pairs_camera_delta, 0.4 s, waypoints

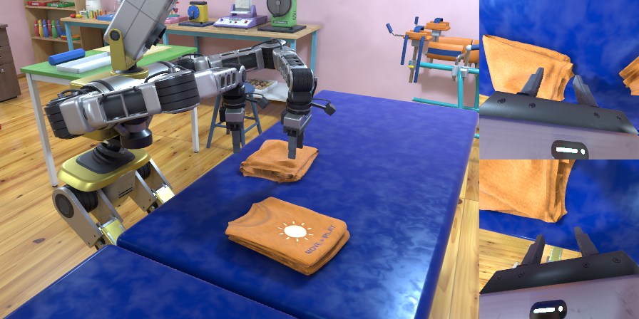R -6 -47 1294, 6 88 48, -5 48 -88, 59. L 162 -29 1262, 0 87 50, -41 45 -79, 58. Base. Camera 615, -1 -90 -43

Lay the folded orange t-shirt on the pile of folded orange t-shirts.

R: position x=+27 y=+8 z=+44 rotation rx=+1.5 ry=+19.6 rz=+9.0 | L: position x=+1 y=+17 z=+18 rotation rx=+0.5 ry=+0.0 rz=+0.1 | base forward=+0 left=+0 turn_left=+0.0
